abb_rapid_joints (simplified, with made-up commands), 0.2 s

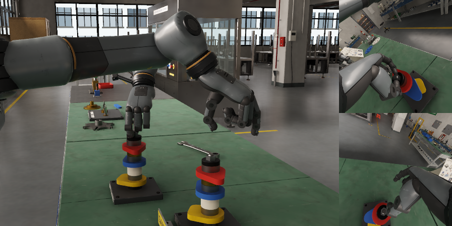R joints 56 92 -47 107 71 -71 77, 623 -406 236, 10 20 -98, 79 -61 -4, 44, tips 17 7 119, 28 91 125, 6 43 75, -13 40 67. L joints 92 36 -74 95 120 -59 -38, 477 -136 165, -1 0 -100, 34 94 0, 8, tips 18 -28 108, 25 -61 111, 6 -45 64, -13 -42 57. Torso joints 628. Base. Camera 274 -1059 415, 30 93 -20, 95 -31 0
T_ROB_R: MoveAbsJ [55.8,92.4,-47.4,107.5,70.7,-70.5,76.9], v10, fine, tool0;
T_ROB_R: g_MoveTo 43.9;
T_ROB_R: Set_thumb [16.7,6.9,119.0];
T_ROB_R: Set_index [27.6,91.4,125.4];
T_ROB_R: Set_middle [5.6,43.2,74.7];
T_ROB_R: Set_ring [-13.1,40.3,66.6];
T_ROB_L: MoveAbsJ [92.4,35.8,-74.0,95.1,119.7,-59.0,-37.9], v10, fine, tool0;
T_ROB_L: g_MoveTo 8.5;
T_ROB_L: Set_thumb [17.7,-27.8,108.5];
T_ROB_L: Set_index [25.2,-61.1,110.5];
T_ROB_L: Set_middle [5.6,-44.5,63.8];
T_ROB_L: Set_ring [-13.4,-41.7,56.9];
Set_torso [627.6];
Set_base [0.0,0.0,0.0];

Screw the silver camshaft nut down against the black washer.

T_ROB_R: MoveAbsJ [60.7,82.0,-49.4,105.0,64.4,-77.2,78.7], v300, fine, tool0;
T_ROB_R: g_MoveTo 30.0;
T_ROB_R: Set_thumb [16.7,18.0,107.0];
T_ROB_R: Set_index [26.6,81.4,113.4];
T_ROB_R: Set_middle [5.6,43.3,74.8];
T_ROB_R: Set_ring [-13.1,40.1,67.1];
T_ROB_L: MoveAbsJ [93.1,38.2,-73.0,96.8,120.2,-59.6,-36.1], v100, fine, tool0;
T_ROB_L: g_MoveTo 11.4;
T_ROB_L: Set_thumb [17.7,-24.8,107.5];
T_ROB_L: Set_index [25.2,-63.1,109.5];
T_ROB_L: Set_middle [5.6,-44.5,63.7];
T_ROB_L: Set_ring [-13.5,-41.1,56.8];
